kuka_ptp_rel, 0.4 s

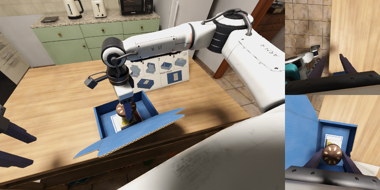R joints 96 28 -99 105 -86 83 -14, 424 -86 958, 0 0 -100, 100 0 0, 76. L joints 89 58 -79 124 95 -99 -24, 370 228 1011, 1 0 -100, 100 0 1, 60. Torso joints 398. Base. Head -26 49. Camera 141 -34 1364, 59 -29 -75, -43 -90 0

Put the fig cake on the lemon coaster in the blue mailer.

R: PTP_REL {A1 -5.15, A2 -0.65, A3 -3.25, A4 -0.87, A5 -5.72, A6 -4.43, A7 0.49}
R: GRIP(75.5)
L: PTP_REL {A1 0.01, A2 0.04, A3 0.01, A4 0.07, A5 0.01, A6 0.00, A7 0.03}
